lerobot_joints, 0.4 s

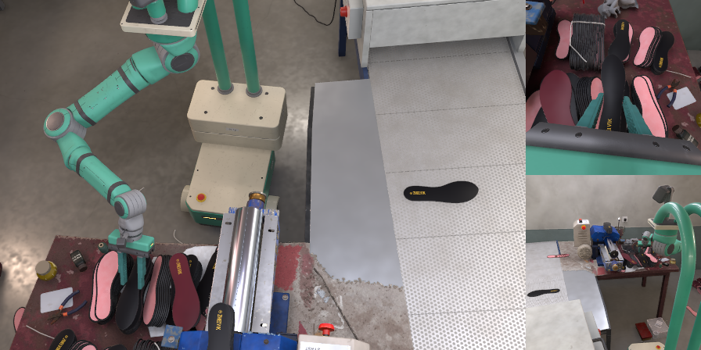R joints 57 74 -92 114 -136 78 64, 722 -36 915, 57 -4 -82, -8 -100 0, 47. Camera 1235 614 2582, -49 -17 -86, -18 98 -8
{"j1.pos": 56.5, "j2.pos": 74.5, "j3.pos": -92.4, "j4.pos": 113.7, "j5.pos": -136.0, "j6.pos": 77.6, "j7.pos": 63.9, "grip.pos": 36}

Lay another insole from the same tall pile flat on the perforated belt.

{"j1.pos": 55.9, "j2.pos": 75.9, "j3.pos": -91.5, "j4.pos": 117.0, "j5.pos": -134.3, "j6.pos": 79.2, "j7.pos": 64.3, "grip.pos": 32}
